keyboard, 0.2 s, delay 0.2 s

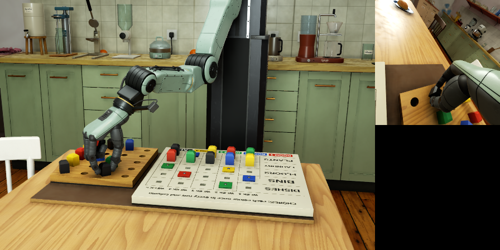R -227 406 1123, -1 100 -1, -85 -1 -53, 11, tips 19 34 148, 21 75 150, 8 53 89, -13 48 80. Camera 463, 0 25 97, 100 -1 0

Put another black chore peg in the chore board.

> r10 x11 thumb 1 1 0 index 0 -1 1 middle 0 0 -3 ring 0 0 -1
